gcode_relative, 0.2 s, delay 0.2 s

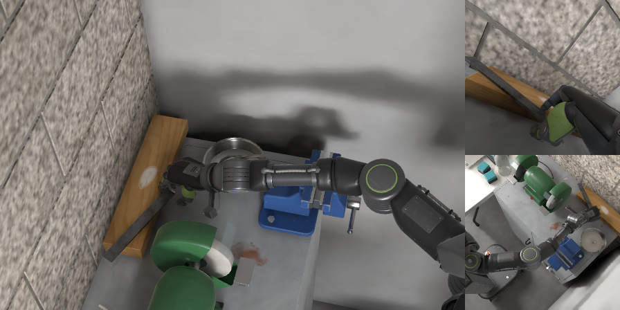R 729 -323 947, 35 6 -94, 89 -32 31, 23, tips 16 23 113, 17 76 113, 6 50 71, -12 46 64, -26 44 58. Camera 305 592 2421, 17 -57 -80, -97 -24 -3

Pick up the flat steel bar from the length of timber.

G91 G1 X-6.3 Y2.5 Z-1.8
